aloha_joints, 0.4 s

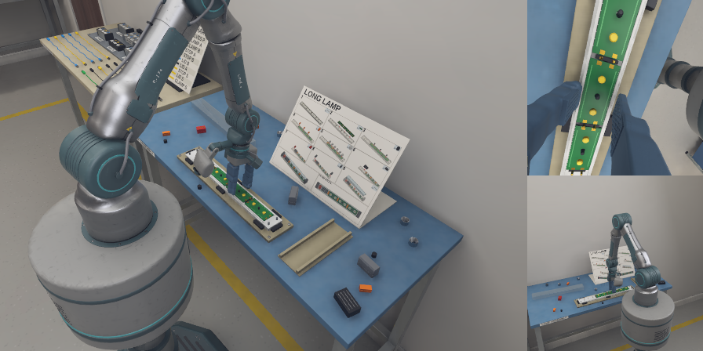R joints -4 41 127 4 22 -86, 399 35 51, -18 1 -98, -98 6 18, 45. Torso joints 296. Base. Camera -147 -682 853, 53 56 -64, 73 -68 1
[-0.078, 0.710, 2.221, 0.070, 0.390, -1.502, 0.50, 0.296, 0.000, 0.000, 0.000]

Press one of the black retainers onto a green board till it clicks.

[-0.079, 0.669, 2.226, 0.065, 0.425, -1.495, 0.50, 0.296, 0.000, 0.000, 0.000]
